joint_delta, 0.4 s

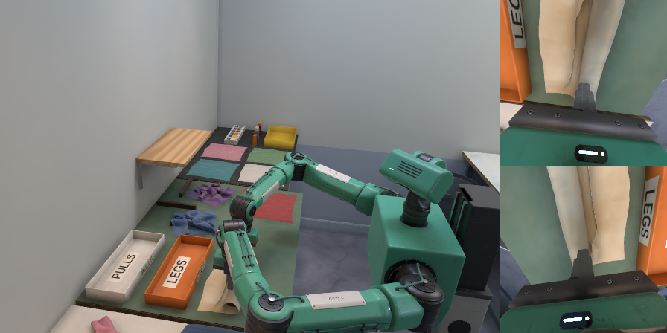R joints 101 25 -99 96 99 -84 -21, 590 -65 870, 0 1 -100, 100 0 0, 0. L joints 95 28 -91 96 94 -90 -22, 592 82 868, 0 0 -100, -100 0 0, 0. Torso joints 486. Base. Camera 384 1131 1754, 14 -91 -39, -98 -17 5

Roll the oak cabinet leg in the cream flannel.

R490497485497490519498501 L485499493494485513495501 T499 B500500500
